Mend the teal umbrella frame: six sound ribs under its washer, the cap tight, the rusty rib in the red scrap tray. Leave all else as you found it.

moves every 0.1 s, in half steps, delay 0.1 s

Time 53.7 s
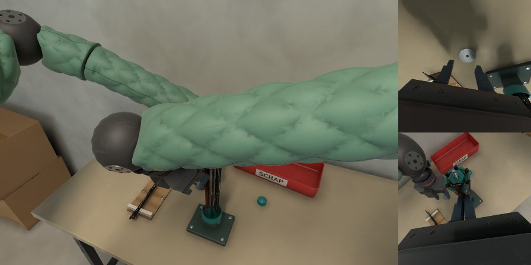C537 R504590336554575538558500419004e585510271 L495634371480597490555503416036e387529384

R488464490506500491500e471452493 L415464476519436483500e365506485
R479466482505500493500e455428490 L413472477515438482500e366502475
R464470472503500496500e452434498 L405474476513440482500e362506467
R473482457e475464494 L411480477508456487500e373532471
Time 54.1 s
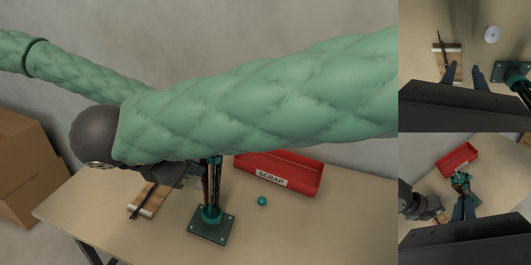C537 R500583333557571541558500419004e577497270 L476626365496600498587503450036e357529378

R502498441500500498500 L430488480503480494500e404550480
R549510439502500500500 L458496487e443538488
R586520448502502502500 L483498493
R602526462502504511500
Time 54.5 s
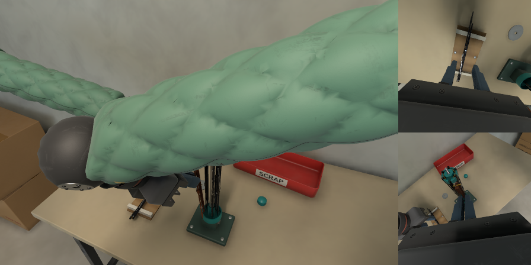C537 R504583322558570542558501419004e585497260 L463624362500600500593500463036e343536375

R593524477507504517500
R589520489512508526500e615584398
R591522499514510535500e615600383
R596524508517512543500e607604368
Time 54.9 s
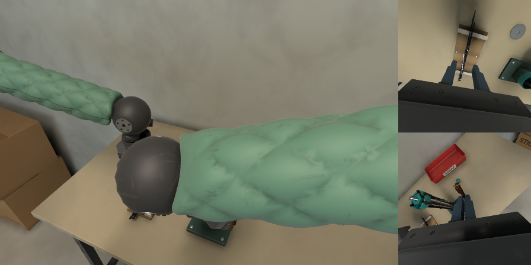C537 R524588319548576543553514417004e609513238 L463624362500600500593500463036e342536375

R596522522518516550500e589602367
R597524537517520558500e577608369
R593526552512522563500e556604394
R588526568509524566500e542594418
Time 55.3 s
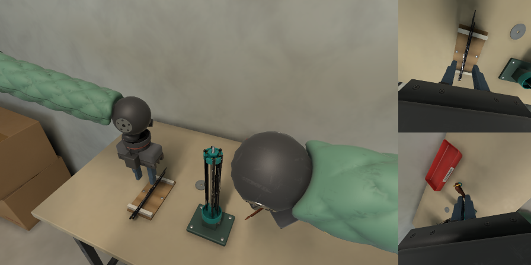C537 R542592323527584547536537414004e623528218 L463624362500600500593500463036e342536375

R576528578507524568500e526584454
R567530586503526569500e517578485 L498500498
R556530589497524568500e511572510
R547532593491524567500e504570535
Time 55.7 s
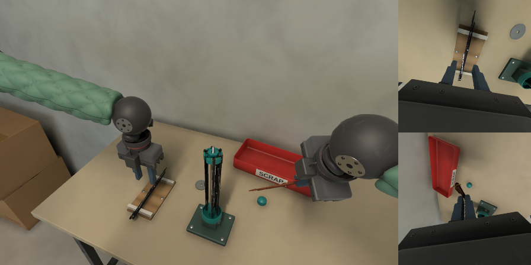C537 R560599342488587548492547412004e630550207 L463624362500600500593500463036e342536375

R542538598487522565500e499570555
R534540599484520560500e492570570
R530544600483518556500e486574583
R525546595482516550500e479570588 Le502506502
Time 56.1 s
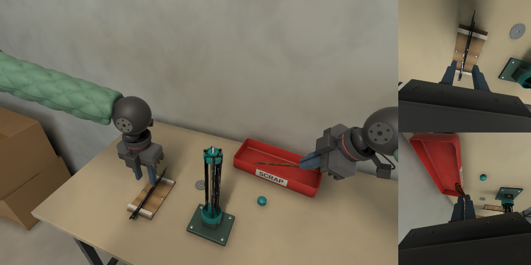C537 R569607363456579543460526412004e628565220 L463624362500600500593500463036e342536375

R521550591483512542500
R517556580485508532500
R510550562490506521500
R506542539
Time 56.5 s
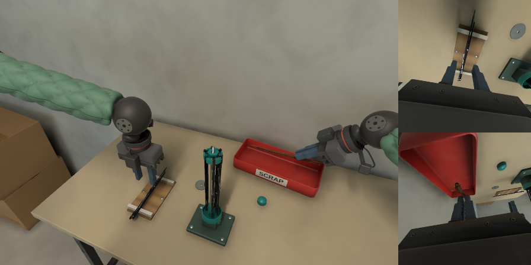C537 R574618382438569538449501414004e622577237 L463623362500600500593500463036e342537375

R501524516
R499508504500500500500
hold
hold
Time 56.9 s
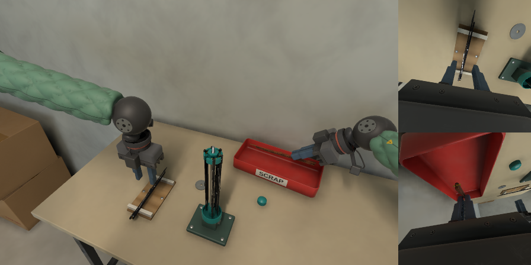C537 R574623385437568538448500414004e621579239 L463623362500600500593500463036e342537375

R498522498
R497546495
R497560495
R498554498
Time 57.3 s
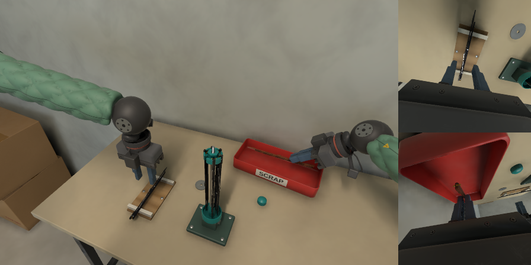C537 R574629385437568538449500414004e621583239 L463624362500600500593500463036e342537375

R498544498
R500530498
R500518498
R500508498500500500518
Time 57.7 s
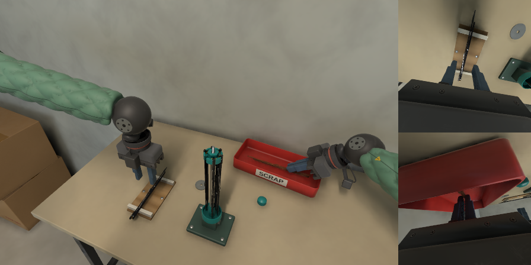C537 R574637385437568538449500414004e620586240 L463624362500600500593500463036e342537375

hold
hold
hold
hold
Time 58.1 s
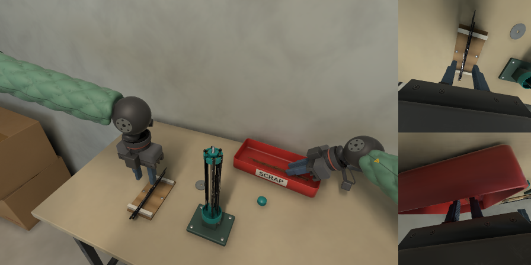C537 R574638385437568538449500414022e620586240 L463624362500600500593500463036e342537375

hold
L503526507
L506550513500498500500
L508558515e524518514
L506552511e522514512
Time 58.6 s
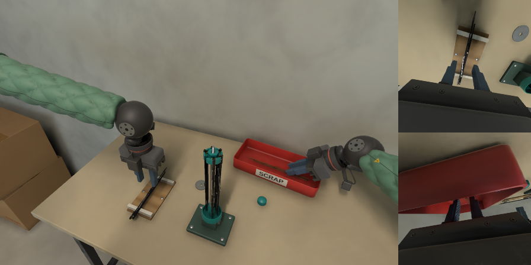C537 R574638385437568538449500414022e620586240 L464630364500600500593500464036e345539377

R498498498 L503542505
L500532500e505528509
L500518500
hold
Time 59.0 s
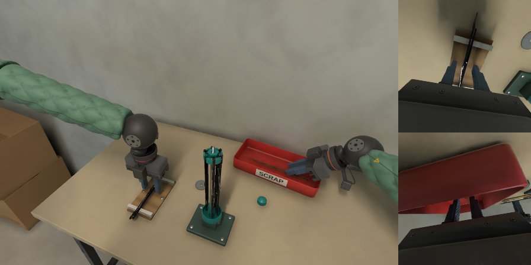C537 R574638385437568538449500414022e620586240 L464638365500600500593500464036e346543378

L500500498
L498500498500500500464
hold
hold
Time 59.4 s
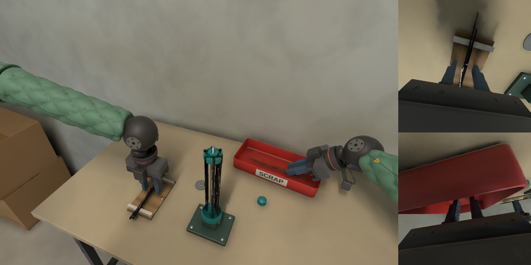C537 R574638385437568538449500414022e620586240 L464639366500600500593500464022e346544378

hold
hold
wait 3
R500472498 L500480498500498498500
R498444498 L503456496497494495500
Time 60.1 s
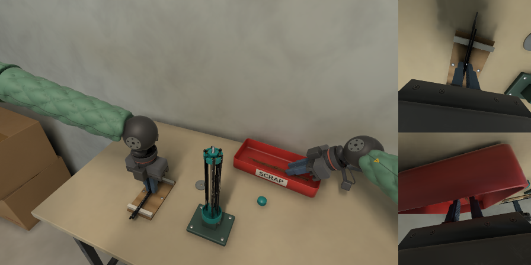C537 R574638385437568538449500414022e621585239 L464639366500600500593500464009e345544378

R494418489502498498500 L513434492487480484500
R485412479505498497497 L524426490476462472500
R473406465512496490500 L530424489467452464500e440516474
R463408455521494481500 L535430488462452463500e443522476
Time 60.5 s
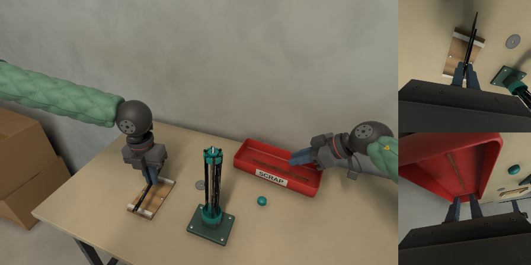C537 R573623383438568538449502414021e622579237 L467627365512599492597487479009e338544375

R458412446529492474500 L537434488457452466500e453526480
R455416444532490469500 L537438488453452468500e459526481
R451418439534488465500 L537436488448454469500
R447416438535486461500 L534432490446458473500
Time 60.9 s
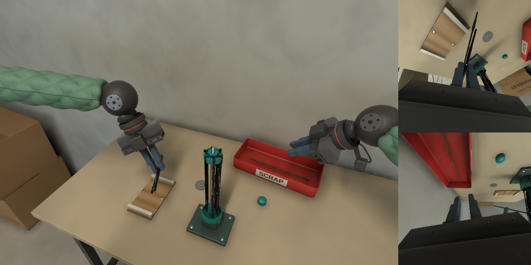C537 R564605373448570548456527414019e627568225 L475613362542587473590463521009e327549369

R444422436536486455500 L536428490442462474500
R440428437534486453500e503436458 L536428490441466476500
R436434434533486451500e500436464 L534432491448472481500
R432436434531486446500e496440475 L528440492460480487500
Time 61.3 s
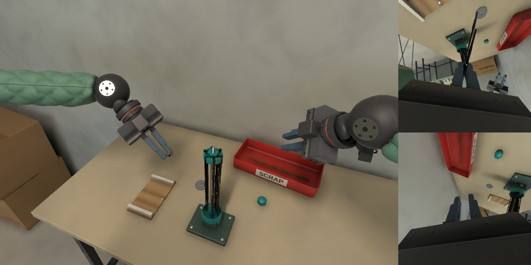C537 R551586358467569564482563424019e629551211 L483596361569558457569466564009e321555366

R429442437527486446500e491444492 L515466494477490492500
R423444438526488443500e489444504 L505488497
R419450440522488441500e484440522 L500498498
R416458443520490442500e477436541
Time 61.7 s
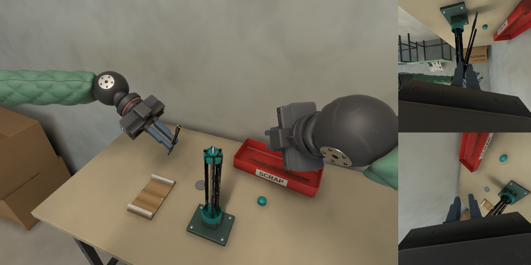C537 R538575346485564575513577437019e628542210 L486589360574548454563473573009e321556366

R407466448516492442500e467424565
R402476455513494445500e455418586
R396484466509494449500e437414609
R396494478506496452500e424422629
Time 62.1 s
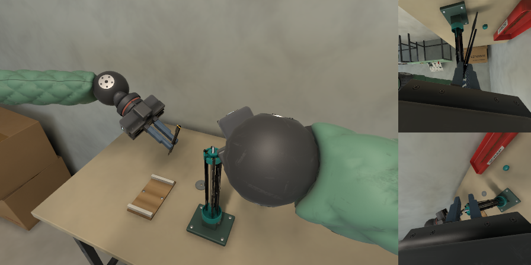C537 R516567334507555583552569450019e617521228 L486590360574548454563473573009e321556367

R395508495506498454500e421466657
R396520513505498460500e418520675
R407534537502498474500e419536659
R420540553500500486500e422524627
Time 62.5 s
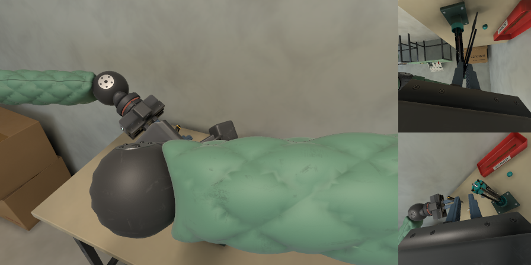C537 R494569335521547585572551453019e599519261 L486590360574548454563473573009e321556367

R450538555501500494500e446518580
R476532547
R496516526
hold
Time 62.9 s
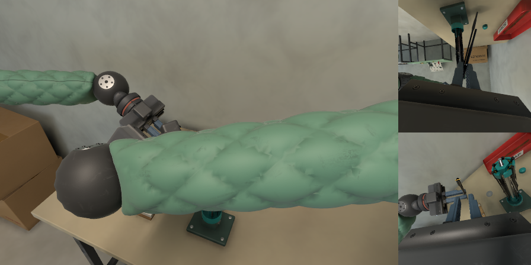C537 R485577346524546585574548453019e591523273 L486590360574548454563473573009e321556367

hold
hold
hold
R500500498
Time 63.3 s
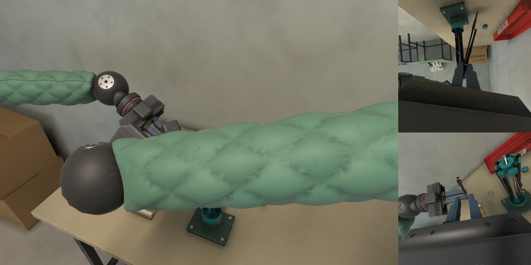C537 R484577346523546586574549454019e591523273 L486590360574548454563473573009e321556367

R500498498 L503500496
R501498496
hold
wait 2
R504506511
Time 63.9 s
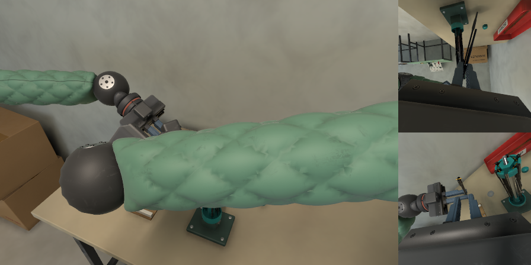C537 R484577346523546586574549454019e591523273 L486590360574548454563473573009e321556367

R509512522
R510516526
R509514522e504510503
R507510519
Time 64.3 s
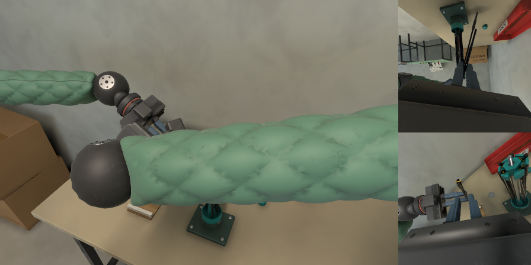C537 R486579351523546586574548454019e591525274 L486590360574548454563473573009e321556367

R506508515
hold
R502502500
hold
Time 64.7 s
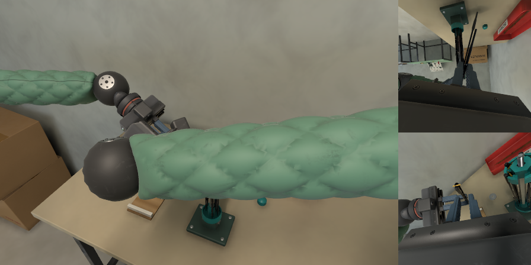C537 R487581354523546586574549454019e591526274 L486590360574548454563473573009e321556367

R500500498500500500481
hold
hold
hold
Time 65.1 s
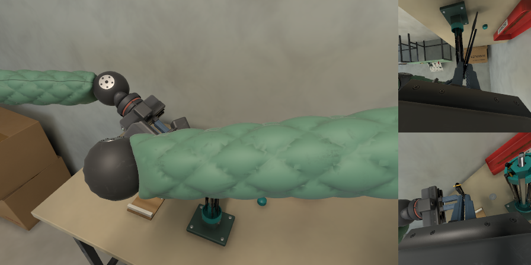C537 R487581354523546586574548454004e591526274 L486590360574548454563473573009e321556367

hold
hold
L501500496500500500521
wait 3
L491492505
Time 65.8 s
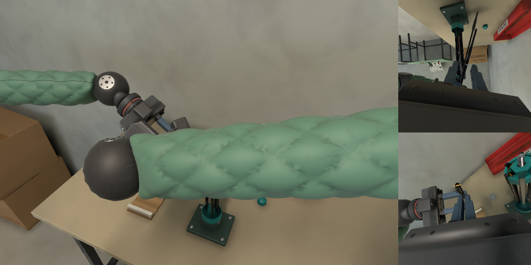C537 R487581354523546586574548454004e591526274 L486590360574548454563473573030e321556367

L473482514
L467468529504500503526
L474454544509502508500e499480496
R497498481496502497500 L507466552517504517500e535456518
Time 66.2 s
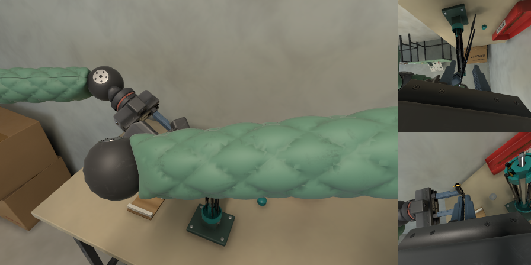C537 R487581354523546586574548454004e591526274 L481586364574549454563473573051e318556364

R492498454487508494500 L549496557528506529500e586438545
R494498430476518488500 L577536551534508538500e626430560
R501500419461528481500 L582562540537508543500e641424556
R512498415451532480500e441420512 L575582527539510545500e646424547
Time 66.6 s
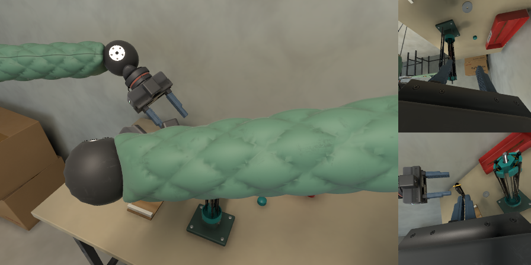C537 R486580346531552579573540445004e588522276 L489585375561569461571474565056e332545372

R529496414445534479500e436380483 L562594515541512547500e650428537
R545498435454530482500e444368460 L550604502541512547500e651436529
R557506473471520489500e469406454 L536608490539512547500e647448521
R556514505485510495500e501464468 L519610481533510542500e634462512
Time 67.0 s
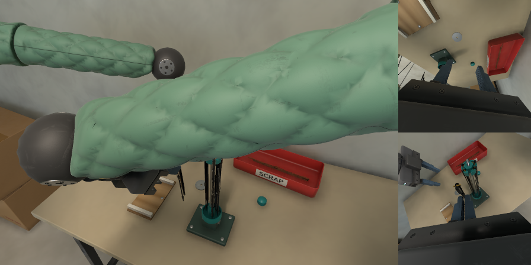C537 R491580331555568549562506422004e575499273 L502604380530593480584484552056e362530380

R551516521e521502481 L503612472528510539500e620474508
R535512520e522514491 L491596470521508530500e590488505
L488574474511504516500e553514509
L491544482505502505500e516532511
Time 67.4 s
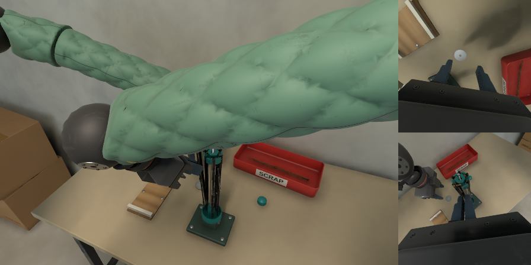C537 R502583334558570541558500419004e577495268 L504626376502600498590499544056e386523382

R498500498500500500500 L493520491
R500500498 L499504496
hold
hold
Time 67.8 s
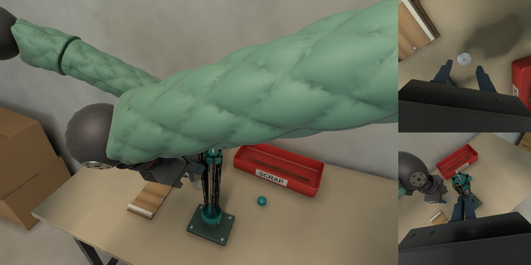C537 R502583334558570541558500419004e577496268 L503632374500600500590500543056e387527383

hold
hold
R498500498
hold
hold
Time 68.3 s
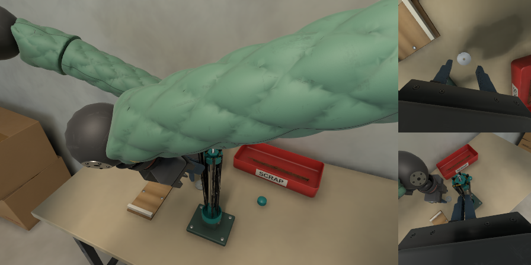C537 R502583334558570541558500419004e577496268 L503632374500600500590500543056e387527383

hold
R500502498500504500500
R500508498502510500500
R500512498502512502500
R500510498500514502500
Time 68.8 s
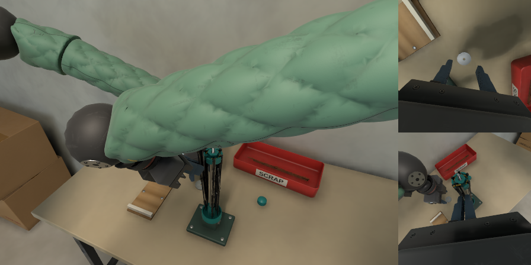C537 R501585334560571538554500416004e576496270 L502632374500600500590500543056e387527383

R502510498500516500500 L500500498
R500512500500516500500
R500512500502516500500
R500510498502516502500e484496511
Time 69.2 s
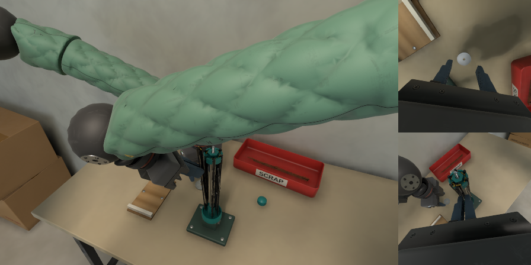C537 R502587335564571531543501410004e573498274 L502632374500600500590500543056e387527383

R500510498502514502500e479484507
R500510498502516502500e475480506
R500512498500518500500e474484510
R500510498500518500500e480496513
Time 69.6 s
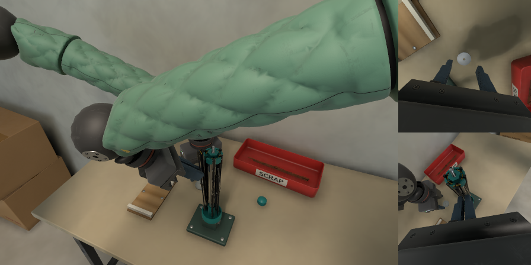C537 R502589335566571524532502405004e567494275 L502632374500600500590500543056e387527383

R500510498502518502500e488502512
R502510498502518502500e482496511
R500510500502516502500e474484508
R500512500502516502500e470484507
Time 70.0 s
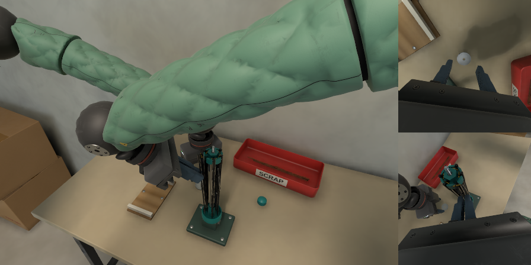C537 R502592335568572515520503402004e563492277 L503632374500600500590500543056e388527384

R502508500500512502500e483492503
R504502499497504504500
R506500499
R506500501
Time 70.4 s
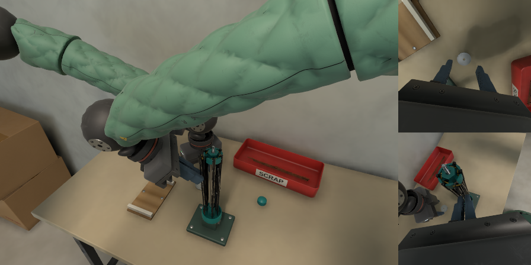C537 R502592336567573511515502401004e561490277 L502632374500600500590500543056e387527383

R502500500500494502500
R498500500498486502500
R500500498498476502500
R503500496498470502500
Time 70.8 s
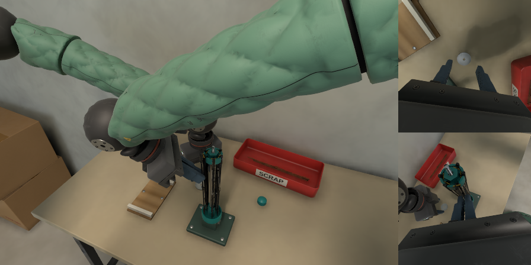C537 R502593336565574515521501402004e563491276 L502632374500600500590500543056e387527383

R505498497498466502500
R505500497498468502500
R505500497500470502500
R507500497499472504500e546522479
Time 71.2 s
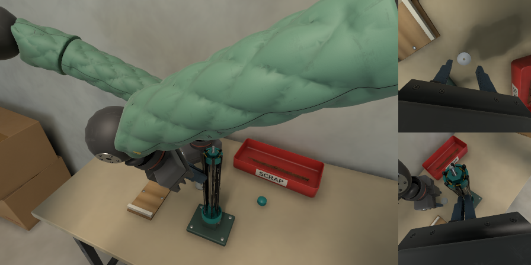C537 R504593336558575530546500411004e570491270 L502632374500600500590500543056e387527383

R507500497497482504500
hold
R502502500500498502500e510514500
R500504500
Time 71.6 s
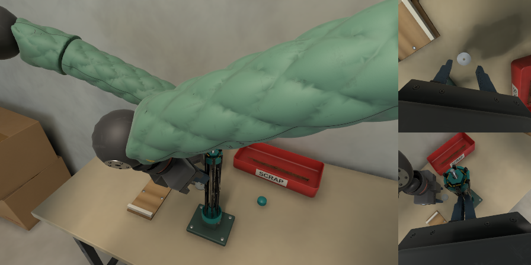C537 R504593336554577534553500415004e575494269 L503632374500600500590500544056e387527384

R502506498
R502508498
hold
R500506498
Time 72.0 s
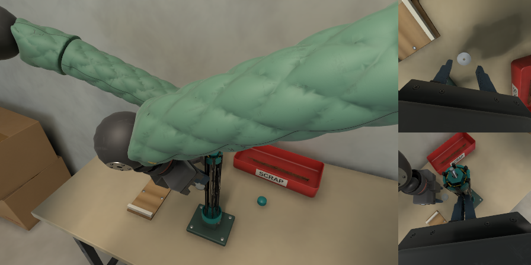C537 R504594336554577534554500416004e576495269 L502632374500600500590500543056e387527383

R500504498500500500500
R501506496
hold
hold
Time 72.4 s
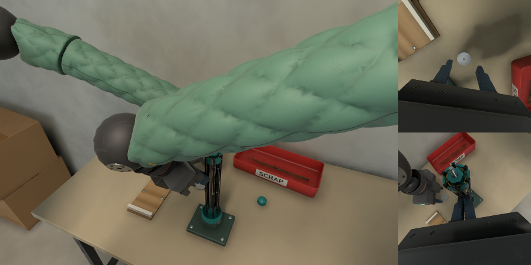C537 R504594336554576535554500416004e576495269 L503632374500600500590500543056e387527383

R500500498
hold
hold
hold
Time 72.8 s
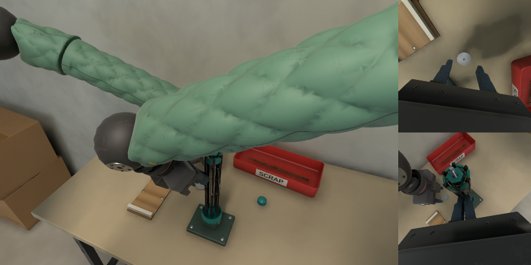C537 R504594336554577534554500416004e576495269 L503632374500600500590500543056e387527383

hold
hold
hold
hold
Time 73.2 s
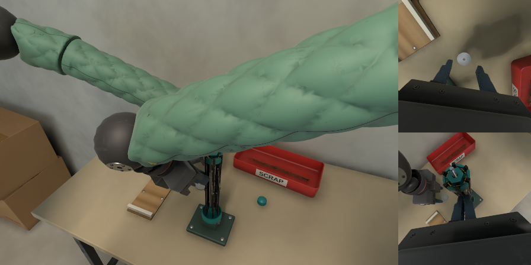C537 R504594336554577534554500416004e576495269 L502632374500600500590500543056e387527383

hold
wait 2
R500500498500500500512
hold
hold
